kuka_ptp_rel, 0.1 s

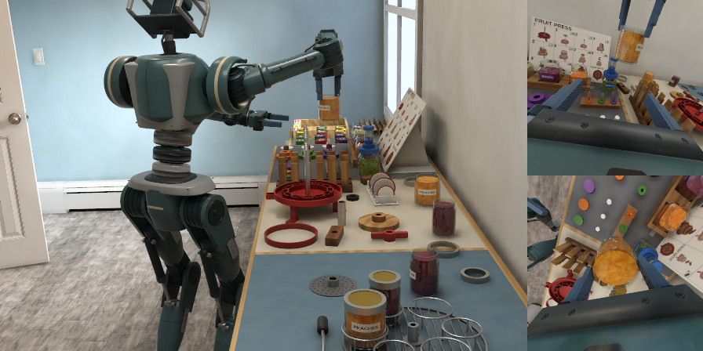R joints 113 51 -106 80 -76 94 -39, 520 -332 313, 0 0 -100, 92 -39 -1, 77. L joints 65 21 -91 87 16 9 -130, 498 -144 210, 25 -96 -9, -97 -25 0, 110. Torso joints 463. Base. Camera -1612 -1298 699, 83 49 -28, 50 -87 -5

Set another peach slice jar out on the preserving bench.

R: GRIP(66.8)
SET_base({forward 12.0, left 5.6, turn_left 0.27})
